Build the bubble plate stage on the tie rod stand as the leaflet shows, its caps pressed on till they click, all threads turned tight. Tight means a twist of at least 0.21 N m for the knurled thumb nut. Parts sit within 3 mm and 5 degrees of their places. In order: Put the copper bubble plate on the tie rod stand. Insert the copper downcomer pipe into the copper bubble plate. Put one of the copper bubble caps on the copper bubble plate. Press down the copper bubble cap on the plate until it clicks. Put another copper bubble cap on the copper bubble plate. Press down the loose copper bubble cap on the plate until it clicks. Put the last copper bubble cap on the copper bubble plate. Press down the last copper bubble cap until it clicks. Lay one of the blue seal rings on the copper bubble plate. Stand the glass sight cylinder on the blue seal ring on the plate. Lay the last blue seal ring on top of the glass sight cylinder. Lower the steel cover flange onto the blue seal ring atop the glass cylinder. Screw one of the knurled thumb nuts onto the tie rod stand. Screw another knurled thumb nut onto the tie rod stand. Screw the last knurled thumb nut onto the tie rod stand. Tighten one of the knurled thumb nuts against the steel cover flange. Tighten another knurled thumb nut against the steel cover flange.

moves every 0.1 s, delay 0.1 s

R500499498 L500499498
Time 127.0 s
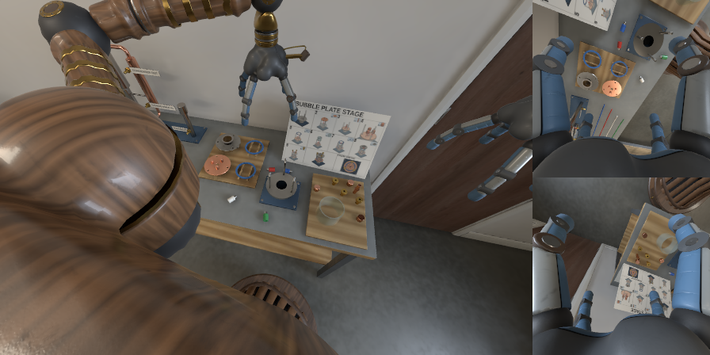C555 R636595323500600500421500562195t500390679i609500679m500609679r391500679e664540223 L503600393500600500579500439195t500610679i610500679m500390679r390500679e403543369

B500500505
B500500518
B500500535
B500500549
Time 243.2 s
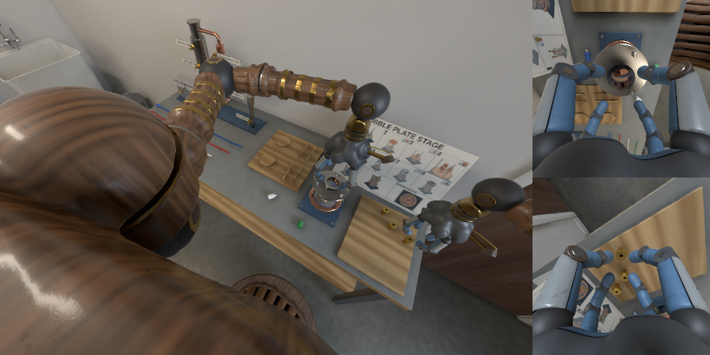C555 R639673305500600500405500532046t500467679i533500679m500533679r468500679e667582206 L561638351500600498520498402085t500552679i552500679m500447679r449500679e461575389

L450494532e443498496
L445495534e439498492
L444496535e440500488
L445495534501500501500e441498485
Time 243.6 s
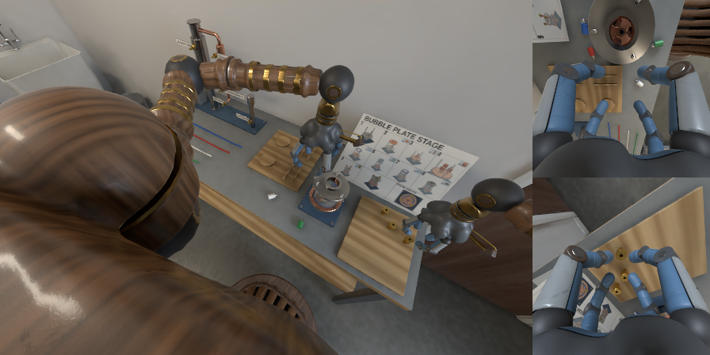C555 R640673305500600500405500532046t500467679i533500679m500533679r468500679e668583206 L540636365501600498521498402084t500552679i552500679m500448679r449500679e434575385

L446495534e444498482
L447495534e448497480
L446495534e451495478
R500502499500499500500 L447495534e456498477
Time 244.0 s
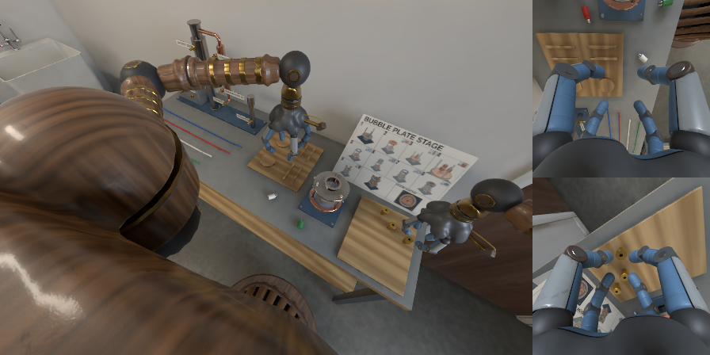C555 R640673305500600500405500532046t500467679i533500679m500533679r468500679e668583206 L519635379501600499521499402084t500552679i552500679m500448679r449500679e415574378

R500506499500496500500 L448494533501500500500e461497476
R499513499500494500500 L455497528
R499521499500493500500 L465500522501500501500
R501523499500494500500 L478508514
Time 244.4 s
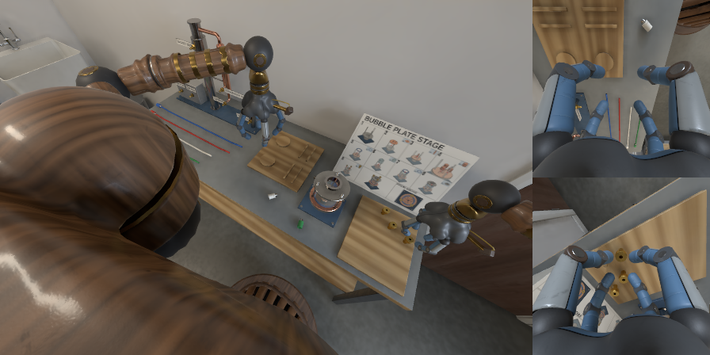C555 R640676305500600500404500527046t500467679i533500679m500533679r468500679e668584207 L497633394501600499521499402084t500552679i552500679m500448679r448500679e396573367

R501520499 L490518506
R500516498e499506502 L498520500
R500511498 L500516498
R500506499 L500509498e503501502
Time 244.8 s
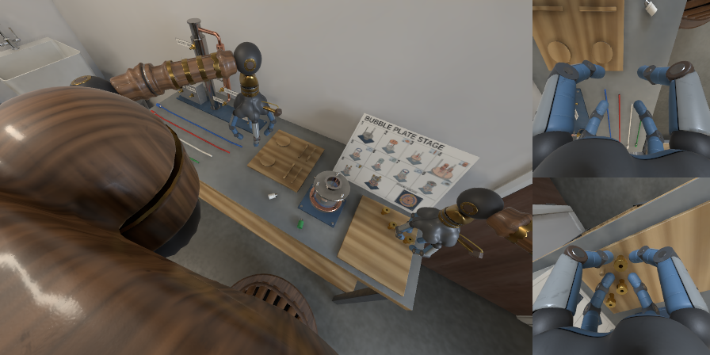C555 R640686305500600500402500522046t500467679i533500679m500533679r468500679e667588208 L490640398500600499521499402084t500552679i552500679m500448679r448500679e392578363

Le502498502
hold
hold
hold
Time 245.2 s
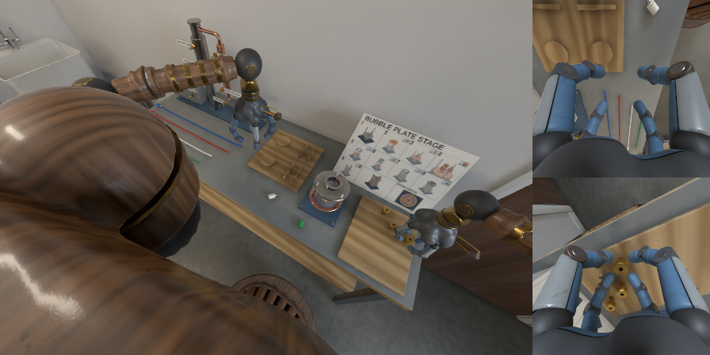C555 R640687305500600500402500522046t500467679i533500679m500533679r468500679e667589208 L490642398500600500521500402084t500552679i552500679m500448679r448500679e392577363

hold
hold
R500500498 L501499498
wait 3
Rt500505500i495500500m500495500r505500500
Rt500511500i489500500m500489500r511500500
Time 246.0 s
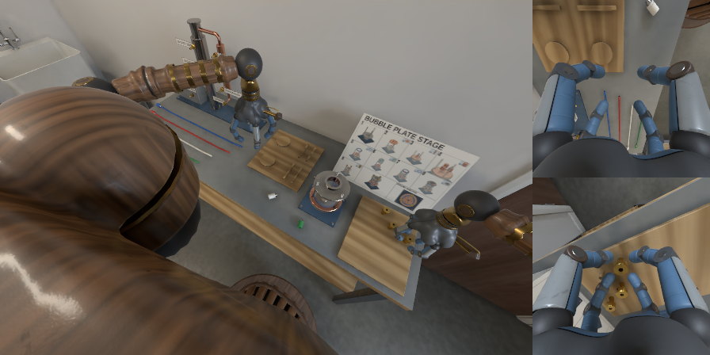C555 R640687305500600500402500522045t500467679i533500679m500533679r468500679e667589208 L491642398500600500521500402084t500552679i552500679m500448679r448500679e392577363

Rt500511500i488500500m500488500r512500500
Rt500512500i488500500m500488500r513500500
Rt500501499i497500498m500497498r503500498
Rt500503497i494500495m500494495r506500495
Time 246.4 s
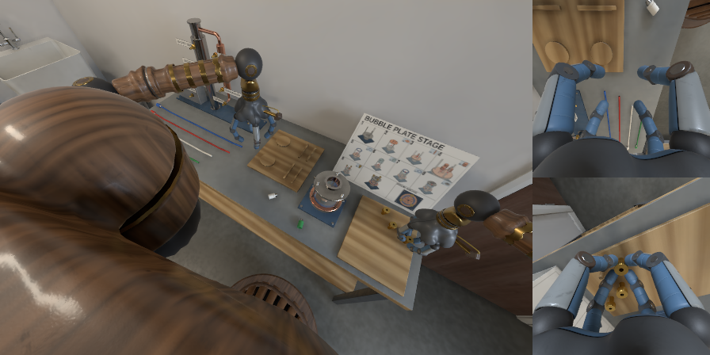C555 R640687305500600500402500522024t500478680i522500680m500522680r478500680e667589208 L491642398500600500521500402084t500552679i552500679m500448679r448500679e392577363

Rt500506495i490500493m500490493r511500492
Rr510500494
hold
hold
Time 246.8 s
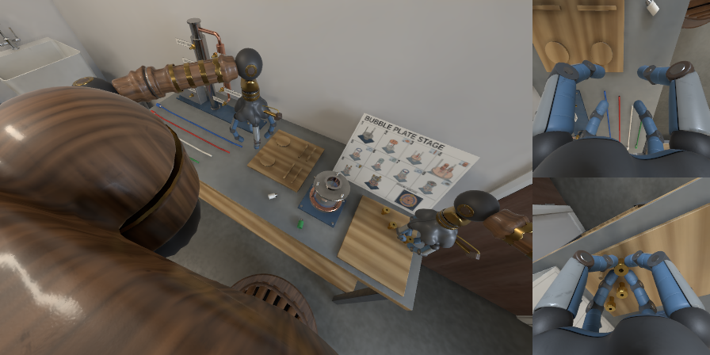C555 R640687305500600500402500522023t500479678i521500678m500521677r479500678e667589208 L491642398500600500521500402084t500552679i552500679m500448679r448500679e392577363

R500491499500498500500r510501495
R500481499500495500500t500506496
R497472501500488500500t500507496i490499495m500490495
R493467505500480500500i489499494m500489494r511500494
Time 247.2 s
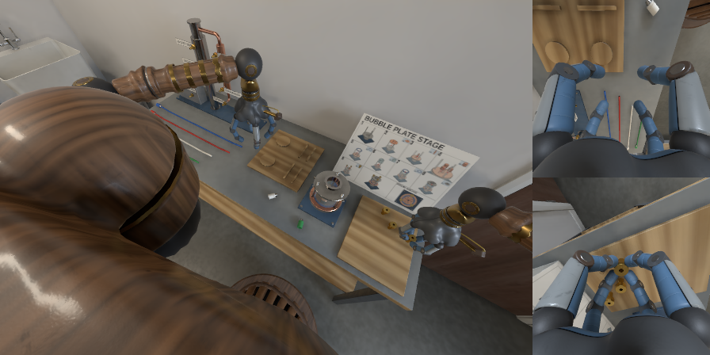C555 R640682305500600500401500516023t500479677i521500678m500521678r479500678e667587207 L491642398500600500521500402084t500552679i552500679m500448679r448500679e392577363

R482469514500475500500r512500494
R472474522500472500500e499483532
R467477526500471500500e497483538
R465478527500471501500e495485539
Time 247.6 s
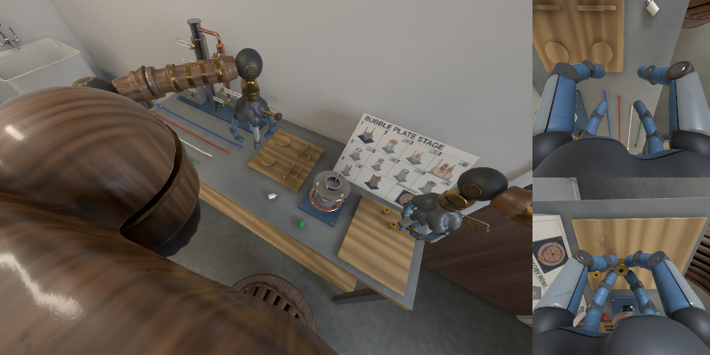C555 R629668314500600500404500471023t500479677i521500677m500521677r479499678e667576220 L491642398500600500521500402084t500552679i552500679m500448679r448500679e392577363

R465477527500471501500
R465477526500471500500
R466477526500471500500
R466477526500471500500e488488538
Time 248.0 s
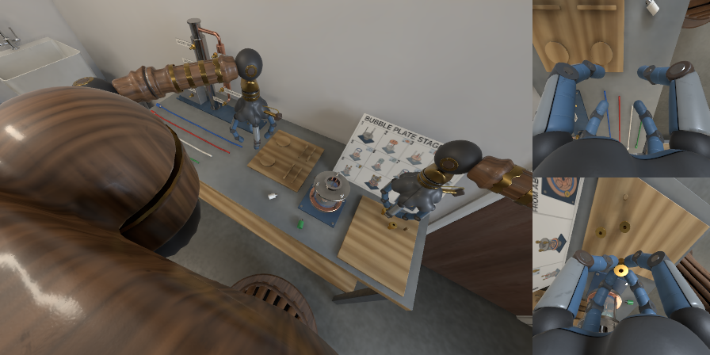C555 R613658327500600499427500431023t500479677i521500677m500521677r479499678e664571237 L491642398500600500521500402084t500552679i552500679m500448679r448500679e392577363

R466477527501472501500e485488539
R466477526501472501500e484488538
R466477526500471500500
R466478526500471500500
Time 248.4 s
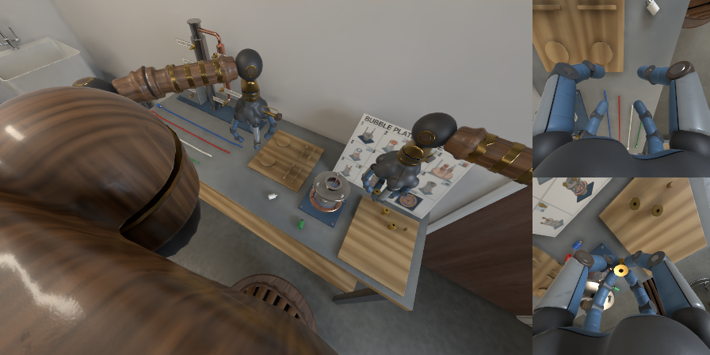C555 R598648339500600499464499407023t500479677i521500677m500521677r479499678e656564254 L491642397500600500521500402084t500552679i552500679m500448679r448500679e392577363

R466477527501471501500e479491535
R466477526501471501500e476490536
R466476526501471500500e474491536
R467479525501472500500e475493532
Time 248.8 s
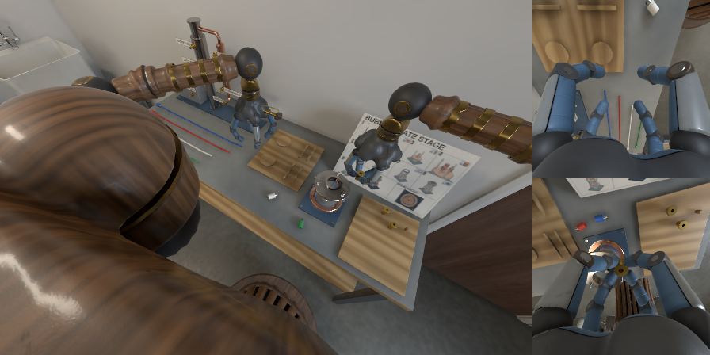C555 R583638352500600499509499400023t500479677i521500677m500521677r479499678e646560270 L491642397500600500521500402084t500552679i552500679m500448679r448500679e392577363

R473488520501474500500e478497526
R481497514501477500500
R490508506500483500500
R498516501500488501500
